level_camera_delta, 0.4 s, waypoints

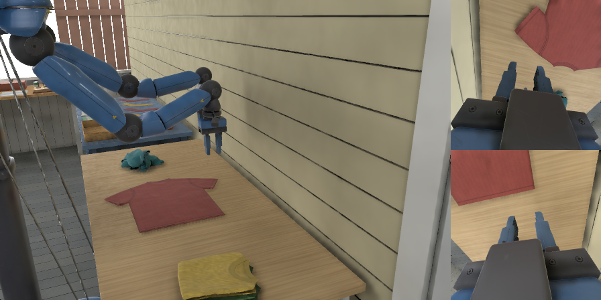R -58 486 1406, 0 100 0, 94 0 34, 32. L -102 482 1732, 0 100 0, -91 0 -42, 32. Base. Camera 753, -1 33 95, 100 3 0

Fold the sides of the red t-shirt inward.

R504494504500496500500 L503498500500505500500 B500500500
